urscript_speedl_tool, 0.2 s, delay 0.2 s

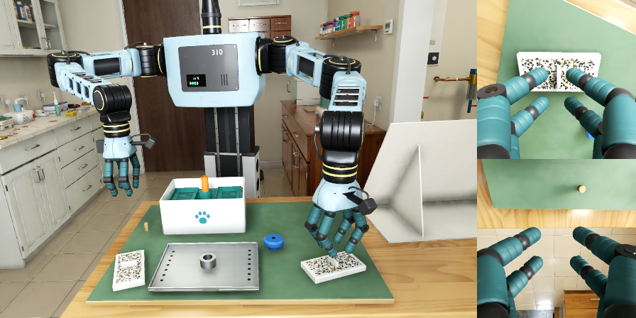R -299 302 783, -1 100 0, -2 0 -100, 32, tips 18 -24 131, 19 25 131, -19 23 131, -19 -24 131. L 170 349 561, -1 100 1, -95 0 -31, 18, tips 19 17 131, 19 -17 131, -19 -17 131, -19 17 131. Base. Camera 416, -1 29 96, 100 4 0

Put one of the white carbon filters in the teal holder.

speedl(in_tool([0.000, 0.000, 0.000, 0.00, 0.00, 0.00]), a=5) # right
rq_move(181) # right
set_thumb([0.000, 0.000, 0.000]) # right
set_index([0.000, 0.000, 0.000]) # right
set_middle([0.000, 0.000, 0.000]) # right
set_ring([0.000, 0.000, 0.000]) # right
speedl(in_tool([-0.003, 0.000, -0.003, 0.00, 0.00, 0.00]), a=5) # left
rq_move(214) # left
set_thumb([0.000, 0.000, 0.000]) # left
set_index([0.000, 0.000, 0.000]) # left
set_middle([0.000, 0.000, 0.000]) # left
set_ring([0.000, 0.000, 0.000]) # left
set_base([0.000, 0.000, 0.00])
